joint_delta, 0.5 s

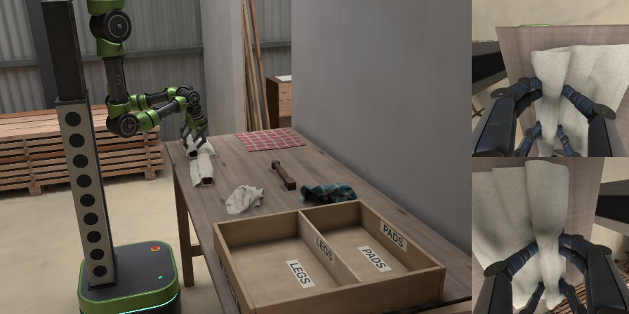R joints -29 -7 110 -6 -82 -148, 371 -36 27, -32 11 -94, -95 1 32, 30, tips 0 -27 146, 12 21 147, -12 20 148. L joints -22 -9 111 -1 -81 -160, 376 76 26, -33 -9 -94, 94 -7 -32, 28, tips 0 26 146, 12 -20 148, -12 -19 148. Torso joints 704. Base. Camera 104 -1969 685, 23 91 -35, 97 -26 -4

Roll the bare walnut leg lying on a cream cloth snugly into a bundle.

R498497504498504501484t500516495i500487496m500485494 L497496505497503503484t500482494i500515494m500515494 B500500500
